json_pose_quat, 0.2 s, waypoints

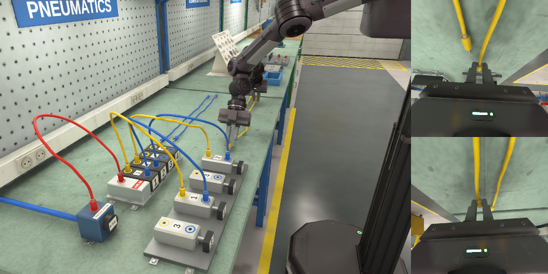R 520 -297 29, 1 -55 -83, 100 2 0, 12. L 521 240 28, 1 55 -83, -100 2 0, 12. Base. Camera 302 1161 510, 29 -85 -43, -95 -32 0
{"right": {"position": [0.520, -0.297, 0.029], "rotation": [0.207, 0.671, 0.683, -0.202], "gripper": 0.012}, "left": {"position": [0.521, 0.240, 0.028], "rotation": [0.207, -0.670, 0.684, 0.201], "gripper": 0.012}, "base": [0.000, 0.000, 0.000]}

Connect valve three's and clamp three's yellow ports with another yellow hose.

{"right": {"position": [0.518, -0.267, 0.101], "rotation": [0.071, 0.702, 0.706, -0.063], "gripper": 0.000}, "left": {"position": [0.516, 0.181, 0.100], "rotation": [0.075, -0.701, 0.706, 0.065], "gripper": 0.000}}
